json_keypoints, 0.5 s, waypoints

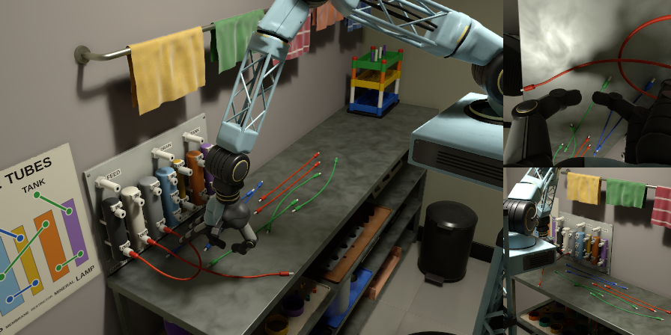R 529 493 95, 12 -5 -99, 91 40 9, 16, tips 0 -21 158, 30 124 157, 0 18 160, -30 125 157. Base. Camera -222 1161 867, 62 -64 -46, -73 -68 -4
{"arm": {"points": [514.3, 498.2, 213.9, 512.4, 485.5, 93.3, 545.6, 500.0, 96.7], "thumb": [0.0, -21.2, 157.8], "index": [30.3, 124.5, 157.1], "middle": [0.0, 18.5, 159.9], "ring": [-30.3, 124.7, 156.9]}, "base": [0.0, 0.0, 0.000]}

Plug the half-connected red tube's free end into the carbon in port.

{"arm": {"points": [440.0, 434.3, 195.9, 428.8, 434.2, 75.0, 462.2, 420.6, 77.4], "thumb": [0.0, -21.0, 157.6], "index": [30.3, 124.5, 157.3], "middle": [0.0, 18.9, 159.9], "ring": [-30.3, 125.4, 156.9]}, "base": [0.2, 0.0, -0.001]}
